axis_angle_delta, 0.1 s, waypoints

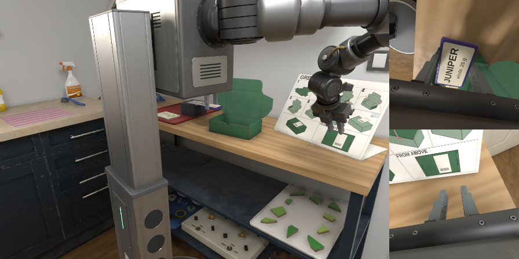R 528 -301 120, 57 -3 -82, -4 -100 0, 26. L 426 260 123, 1 0 -100, 98 22 0, 57. Base. Camera -388 -677 429, 57 75 -33, 79 -61 -3

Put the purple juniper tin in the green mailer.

right position: 0.1 -0.1 -0.1; rotation: -0.90 0.43 -0.08 0.2
left position: 3.1 -8.2 -0.6; rotation: -0.03 0.21 -0.98 2.1; gripper: 4.4
base: 0.0 0.0 0.0
